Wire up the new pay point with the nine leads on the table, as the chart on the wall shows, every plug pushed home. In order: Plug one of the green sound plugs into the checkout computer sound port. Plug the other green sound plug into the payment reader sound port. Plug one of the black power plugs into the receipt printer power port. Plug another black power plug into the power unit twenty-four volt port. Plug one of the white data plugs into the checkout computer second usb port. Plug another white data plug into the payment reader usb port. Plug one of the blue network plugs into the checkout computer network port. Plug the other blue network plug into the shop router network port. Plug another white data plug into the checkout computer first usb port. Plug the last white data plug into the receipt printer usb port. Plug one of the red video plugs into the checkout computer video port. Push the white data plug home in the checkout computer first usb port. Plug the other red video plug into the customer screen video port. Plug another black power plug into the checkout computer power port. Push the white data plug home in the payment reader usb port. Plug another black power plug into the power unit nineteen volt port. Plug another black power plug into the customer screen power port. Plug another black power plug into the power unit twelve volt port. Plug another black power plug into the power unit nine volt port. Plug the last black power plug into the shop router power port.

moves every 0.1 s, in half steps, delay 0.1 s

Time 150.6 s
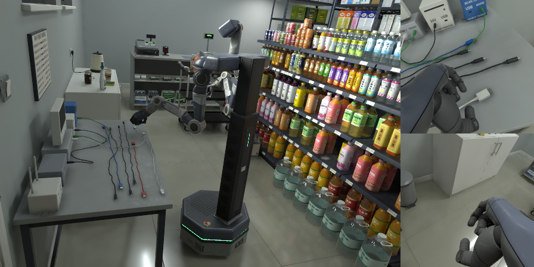C521 R527644822477594475426500568013t517527606i517567608m507544574r490540566l479539560e575648765 L411675708483593532588500547015t517474606i517432608m507457574r490459566l479461559e511651670

hold
hold
hold
L488518513
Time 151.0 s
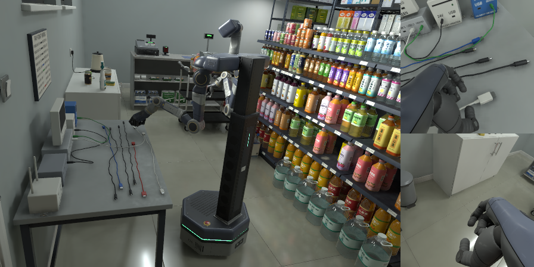C521 R527644822477594475426500568013t517527606i517567607m507544574r490540566l479539560e575648765 L410675707482593531587500550015t517474606i517432608m507457574r490459566l479461559e510651670

L476536527
L480540525
L491536513502500501500
L498530503
